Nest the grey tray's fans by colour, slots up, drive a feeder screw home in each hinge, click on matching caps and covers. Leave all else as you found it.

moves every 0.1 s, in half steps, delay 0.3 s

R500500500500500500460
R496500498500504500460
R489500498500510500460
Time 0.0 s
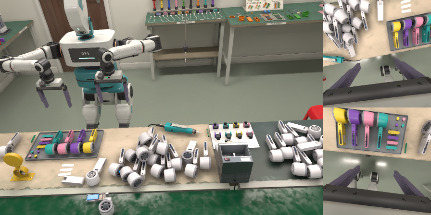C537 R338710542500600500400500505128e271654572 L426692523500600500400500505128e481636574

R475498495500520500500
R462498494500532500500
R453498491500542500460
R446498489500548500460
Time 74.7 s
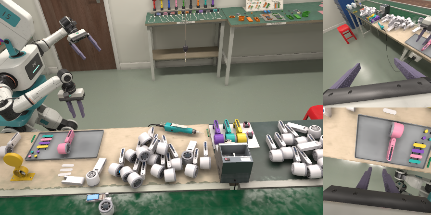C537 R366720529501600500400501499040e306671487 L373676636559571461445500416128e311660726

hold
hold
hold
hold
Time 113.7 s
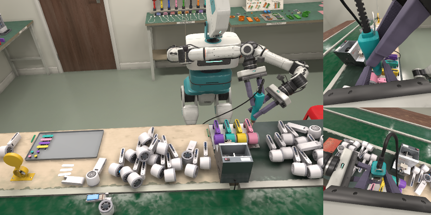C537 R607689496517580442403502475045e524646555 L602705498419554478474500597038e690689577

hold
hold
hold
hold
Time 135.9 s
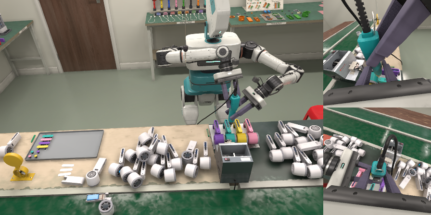C537 R578690496516580443403502475045e495647554 L573706498419554478474500596038e678690565

R499498496 L499502503
R499500496
R499502496 L498504504
L498504504
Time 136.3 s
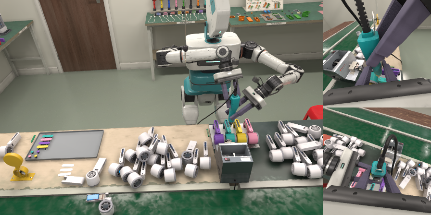C537 R578690496517580443403502475045e495647554 L573706498419554478474500596038e678690565

R499502496 L499504503
L499504503
R499502496 L498506504
R499502496 L498506504
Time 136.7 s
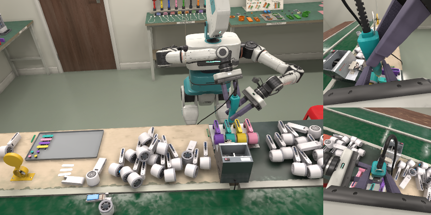C537 R578691497517580442403502475045e495648554 L573706498419554478474500596038e678690565

R499502496 L499506503
R499502496 L499506503
R499504496 L498506504
L498506504
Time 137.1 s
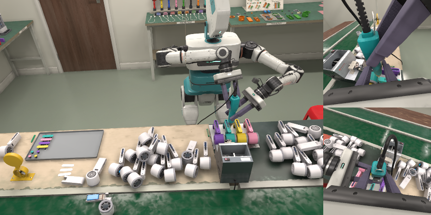C537 R578691497517580442403502475045e495648554 L573707498419554478474500596038e678690565

R499504496 L498506504
L499508503
hold
hold
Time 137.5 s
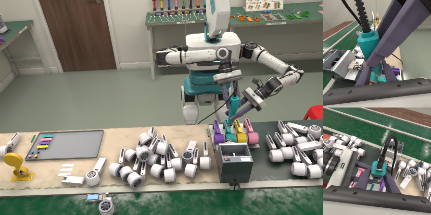C537 R578692497517580442403502474045e495648554 L573708498419554478474500596038e678691565

R499502496
hold
hold
hold
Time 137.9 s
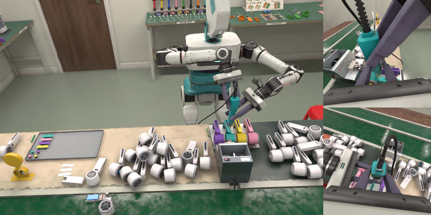C537 R578692497517580442403502475045e495648554 L573708498419554478474500596038e678691565

hold
R501490494 L500494500
R502478489 L499482496502502499522
R497462475 L495464482
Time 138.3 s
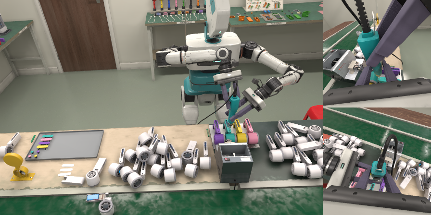C537 R578692497516580442403502475045e495648554 L573708498419554478474500596038e678691565

R488448462 L487450467e473466475
R478448447e505484507 L481446448e456464465
R468456432 L480450436e442468462
R468466422 L495454433
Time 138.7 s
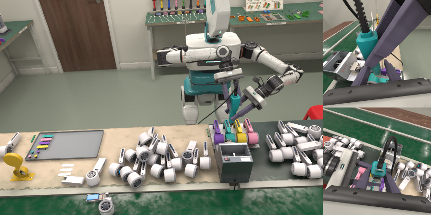C537 R577685492517580442403502475045e497647554 L572701494419554479475500597060e674687562

R474478423 L510458437
R484490438 L514474449
R492498457 L509490464
R500500478 L505500479
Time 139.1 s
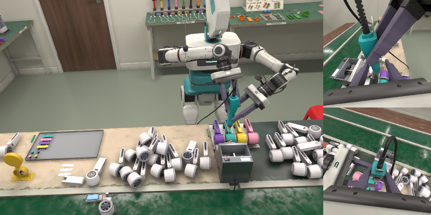C537 R571679476517580442403502474045e499646554 L571691480419555480475499597060e662680554

hold
hold
hold
hold
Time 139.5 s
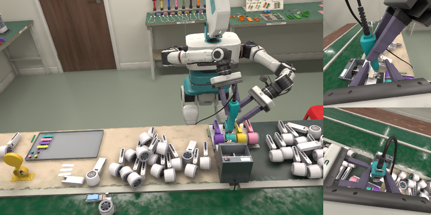C537 R570679470517580442403502475045e502647553 L572690475419555479475500597060e658678553

hold
hold
R498502504 L498504504
R497508507 L497510507
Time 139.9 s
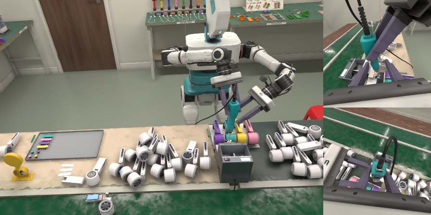C537 R570679470517580442403502475045e502647553 L572690475419555479475500597060e658678553

R497510507 L499512506
R499508503 L501510502
R501504502 L500506500
hold
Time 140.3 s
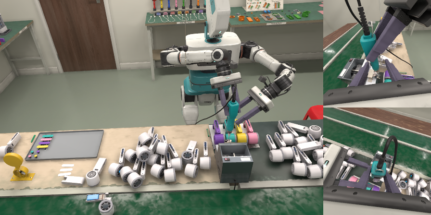C537 R570681471517579442403502475045e500648553 L571692476419555479475500597060e659680553

hold
hold
hold
hold
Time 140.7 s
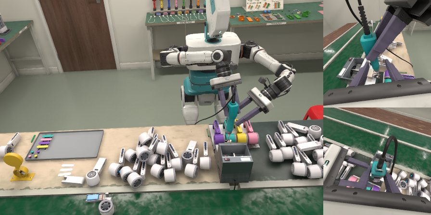C537 R570681471517579441403502475045e500648553 L571693476419555479475500597060e659680553

hold
hold
hold
R500490500 L500490500
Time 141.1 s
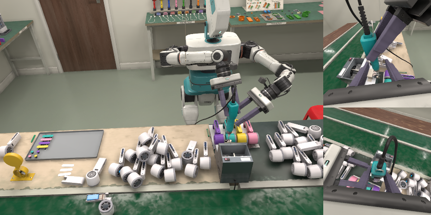C537 R570681471517579442403502475045e500648553 L571693476419555479475500597060e659680553

R499480503 L499480503
R502474513 L498480511
R501480526 L495488525
R497492546 L484504540
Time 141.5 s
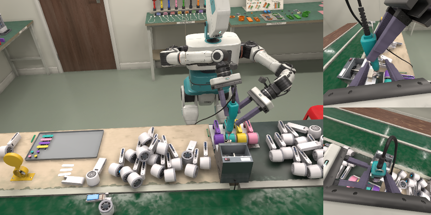C537 R570680471517580442403502475045e501648553 L571691476419555479475500597060e659679553

R493502563 L469522553e534516518
R483512567501500502500 L456536557
R477520565 L451542553
R476530557 L459544550
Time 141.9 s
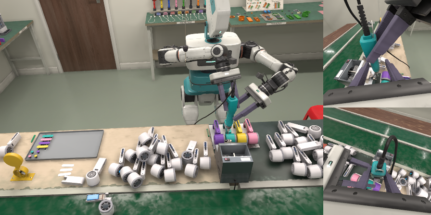C537 R569678480517579441403502475045e495646555 L568691484419555478474500597060e664681555

R479534551 L472540548500500500460
R486532539 L484534537500500500460
R493524525 L493526525500500500460
R496512512 L496514512
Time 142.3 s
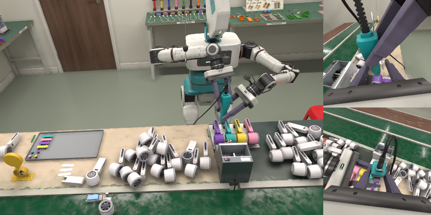C537 R565685493516580442403501475045e485647557 L559700495419555478474500597060e667686557

L499504506500502500460
L498498504500502500490
L499498503500502500490
L499498503500502500490
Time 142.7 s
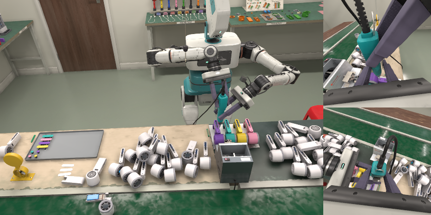C537 R564688497516580443403501475045e483648558 L558704498419555478474500597038e669688559

L499498503500502500490
hold
hold
hold
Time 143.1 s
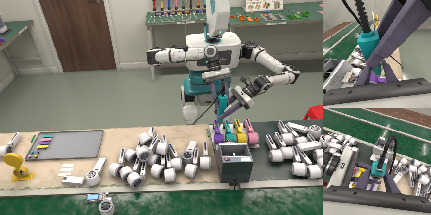C537 R564688497516580443403501475045e483648558 L558704498419555478474500597038e669688558

hold
hold
hold
hold
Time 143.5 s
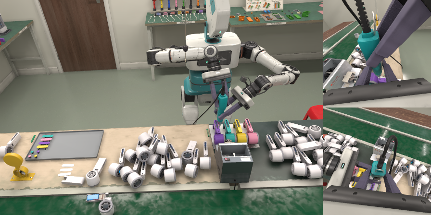C537 R564688497516580443403501475045e483648558 L558704498419555478474500597038e669687558

hold
R498500497 L498502504
R498504497 L497506502
R498506497 L498508504
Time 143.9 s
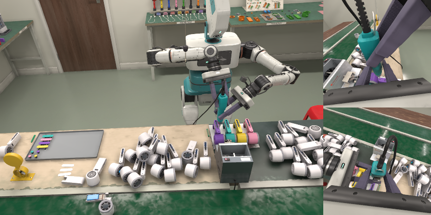C537 R564688497516580443403501475045e483648558 L558704498419555478474500597038e669687558

R499506498 L498506504
L498504504
hold
hold
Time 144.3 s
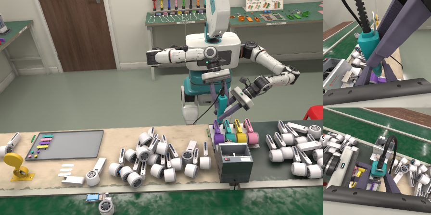C537 R564690497516580443403501475045e482649558 L558706498419555478474500597038e669688559

hold
hold
hold
hold
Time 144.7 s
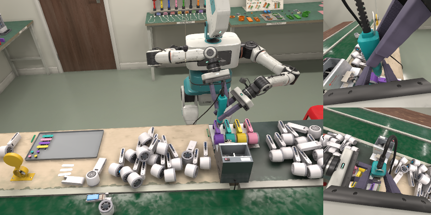C537 R563690497516580443403501475045e482649558 L558706498419555478474500597038e669688559

hold
hold
R501500497 L499502503
hold
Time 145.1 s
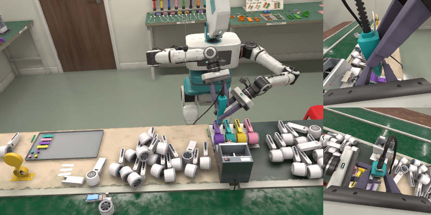C537 R563690497516580443403501475045e482649558 L558706498419555478474500597038e669688559

R499502496 L499504503
R499502496 L498504504
R499504496 L498506504
hold
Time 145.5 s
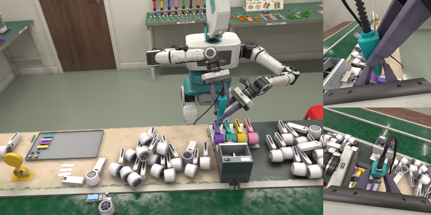C537 R563690497516580443403501475045e482649558 L558706498419555478474500597038e669689559

R501504497 L498504504
L498506504
R499504496
R499504496 L499506503
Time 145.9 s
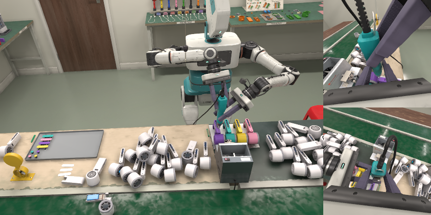C537 R563691497516580443403501475045e482649557 L558707498419555478474500597038e669689559

R499504496
R499504496 L498506504
R499506496 L498506504
L498508504
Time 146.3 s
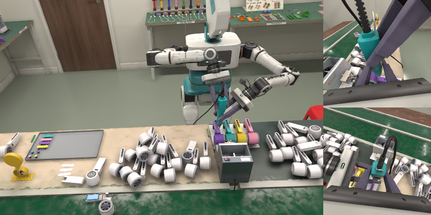C537 R563692497516580443403501475045e482650557 L558708498419555478474500597038e669689559

R499506496 Le504498502
hold
L499506503500502500500
hold
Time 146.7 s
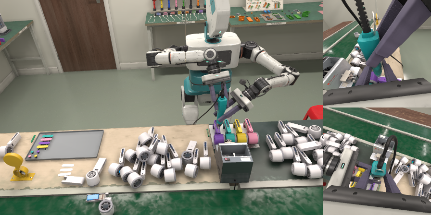C537 R563692497516580442403501475045e482650557 L558708498419555478474500597038e669690559

hold
hold
hold
R499494496 L498496504
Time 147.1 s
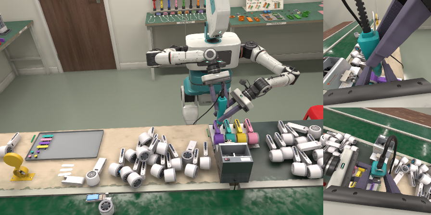C537 R563692497516580442403501475045e482650557 L558708498419554478474500596038e669689559

R499484496 L501484504500502500532
R499472496 L513464508
R499460496 L526444513
R494462495 L539432517
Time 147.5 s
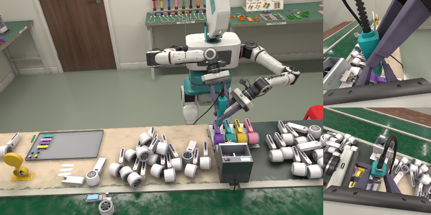C537 R563691497516580443403502475045e482650557 L558707498419555478474500596038e669689559

R499468498 L542442515
R501478502 L527466511
hold
hold
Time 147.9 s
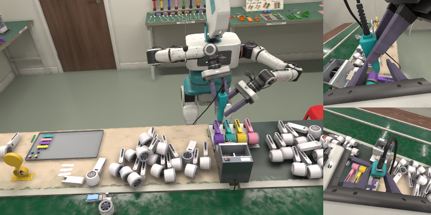C537 R563684496516580442403501475045e483647558 L565695501419555478474500597070e674684561

hold
hold
hold
hold
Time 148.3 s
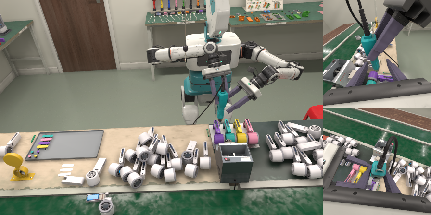C537 R563683496516580442403501475045e483646558 L566693501419554479475500597070e674683562

hold
hold
hold
hold
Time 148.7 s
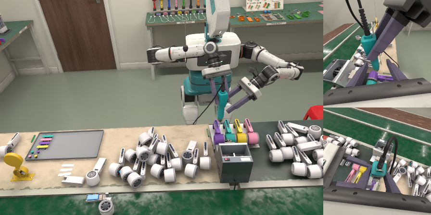C537 R563683496516580442403501475045e483646558 L566693501419554479475500597070e674683562

hold
R495498511502506499500 L512490504500500500540
R489502522506512498500 L527482508500498500540
R481504542514522495500 L546468514502494499540e534482525
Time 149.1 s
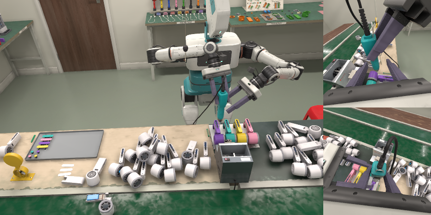C537 R563683496516580442403501475045e483646558 L566693501419554479475500597070e674683561

R475508559520532494500 L559460518503490498540e542474532
R470510566520536494500 L550464516502484496540e539470532
R470512569523538494500 L536478514504478495535e526472523
R468512570523538494500 L527484511504476495500
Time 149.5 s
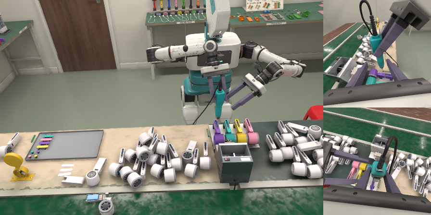C537 R560685504510585448401506491045e483644559 L575687504420555476470499595093e681680566

R469512572523538494500 L526486509504476495500
R471512574523538494500e488490511 L523486509504476492500
R472512573524540493500e486490512 L521486510504476492500
R471512571524540493500e484494511 L524486510504476495500
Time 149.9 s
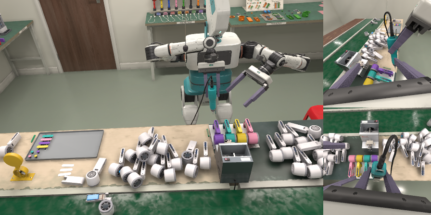C537 R553688519501592461403510520045e481643561 L582683506428559464454498589128e686675571

R471510571524538493500e479500512 L524488510504478495500
R473510570523538494500e475502513 L524488510505478494500
R472512565523538491500e469506514 L524486510505476494500
R470514555522538490500e458514517 L524486510504476495500
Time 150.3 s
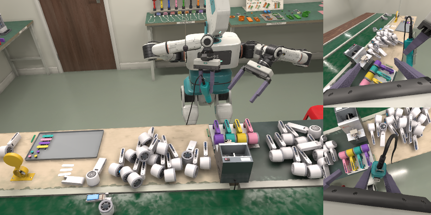C537 R547691535498598478414509549045e477642564 L587680508438563453439498579128e688669574

R467516544521536485500e449522521 L522488511504476495500
R466518528519536482500e440530526 L525488512505476494500
R464520515517536479500e437538531 L524486510505476494500
R464524501516534477500e434544538 L518488509504482495500
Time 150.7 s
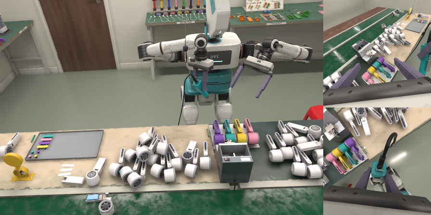C537 R541694547503600494432506573045e468645567 L592678511450567445425498567128e688664575

R462524487512534475500 L513492508502486496500
R460524477511534473500 L508496504
R460524470508532473500
R459524465507532471500
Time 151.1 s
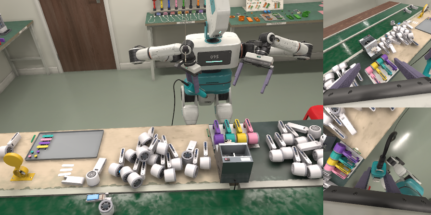C537 R533700548520598503455507589045e454654576 L597675513461570441416500555128e687660576

R459524465507532471500
R459524465508532470500
R459524465508532470500
R458522463507532471500
